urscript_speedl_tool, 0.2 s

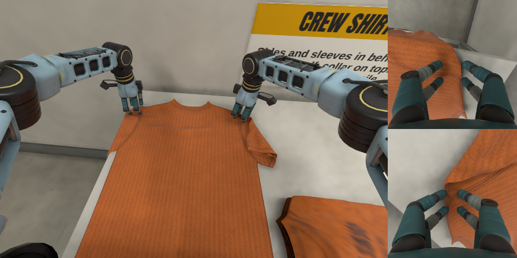R 184 503 465, 0 100 0, -55 0 -83, 18, tips 19 -18 130, 19 16 131, -19 17 130, -19 -16 130. L -233 503 507, 0 100 0, -7 0 100, 35, tips 19 26 131, 19 -26 131, -19 -26 131, -19 26 131. Base. Head 6 52. Camera 1334, 0 79 62, 100 0 0

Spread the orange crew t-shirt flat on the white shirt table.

speedl(in_tool([0.002, 0.007, -0.101, 0.00, 0.00, 0.00]), a=5) # right
rq_move(213) # right
set_thumb([0.000, 0.000, 0.000]) # right
set_index([0.000, 0.000, 0.000]) # right
set_middle([0.000, 0.000, 0.000]) # right
set_ring([0.000, 0.000, 0.000]) # right
speedl(in_tool([0.002, -0.007, -0.104, 0.00, 0.00, 0.00]), a=5) # left
rq_move(176) # left
set_thumb([0.000, 0.000, 0.000]) # left
set_index([0.000, 0.000, 0.000]) # left
set_middle([0.000, 0.000, 0.000]) # left
set_ring([0.000, 0.000, 0.000]) # left
set_base([0.000, 0.000, 0.00])
set_head([0.00, 0.00])
